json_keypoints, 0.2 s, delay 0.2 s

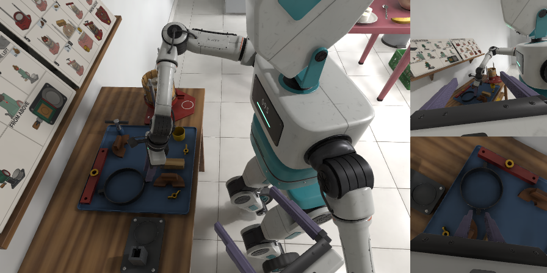R 524 -88 57, 34 2 -94, 7 -100 0, 36. L 290 280 416, 35 -93 -7, -94 -35 -3, 128. Base. Camera 410 475 918, -12 -62 -78, -98 22 -2
{"right": {"points": [483.6, -90.1, 170.2, 522.5, -59.8, 57.3, 526.4, -115.4, 57.5]}, "left": {"points": [248.2, 392.3, 424.2, 221.0, 254.4, 413.3, 359.6, 306.1, 418.3]}, "base": [0.0, 0.0, 0.000]}

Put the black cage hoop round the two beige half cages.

{"right": {"points": [492.5, -90.4, 138.3, 531.3, -59.1, 25.6, 535.2, -114.7, 25.4]}, "left": {"points": [248.1, 392.2, 424.2, 221.2, 254.2, 413.3, 359.7, 306.3, 418.2]}, "base": [0.1, 0.0, 0.000]}
